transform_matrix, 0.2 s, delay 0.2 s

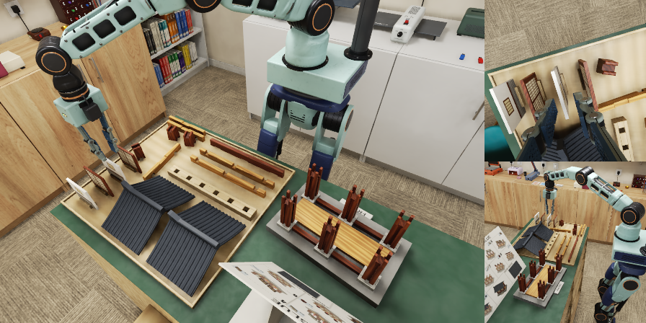R 626 -312 130, 0 2 -100, -100 1 0, 30. Base. Camera 877 382 691, -54 -43 -72, -58 81 -6
matrix: -0.010 -1.000 0.003 0.626 -1.000 0.010 0.016 -0.312 -0.016 -0.003 -1.000 0.130; gripper: 0.030
base: 0.000 0.000 0.000

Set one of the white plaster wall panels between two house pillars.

matrix: -0.012 -1.000 0.012 0.629 -1.000 0.012 0.009 -0.318 -0.009 -0.012 -1.000 0.124
